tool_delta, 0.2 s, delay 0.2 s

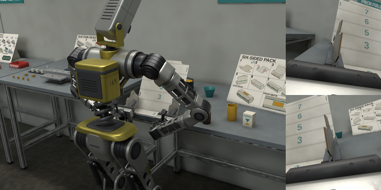R 135 692 1686, 53 -24 81, 84 0 -55, 2. L -94 691 1838, 54 -24 81, 83 0 -55, 1. Base. Camera 1545, -2 33 94, 100 6 0

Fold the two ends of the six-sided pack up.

R499500516500466499498 L497500516500466500499 B500500500
